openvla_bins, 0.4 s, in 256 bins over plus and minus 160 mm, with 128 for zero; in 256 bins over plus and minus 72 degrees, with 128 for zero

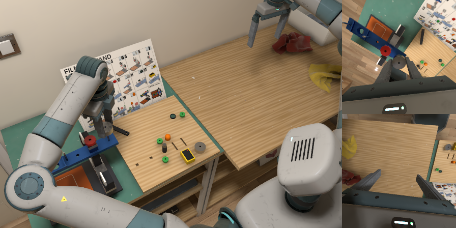R 385 -309 1283, -2 65 76, -90 33 -30, 128. L -222 47 1048, -2 64 77, 29 -73 62, 47. Camera 1123, 2 -64 -76

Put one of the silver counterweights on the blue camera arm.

128 128 128 128 128 128 255 128 135 137 128 128 128 74
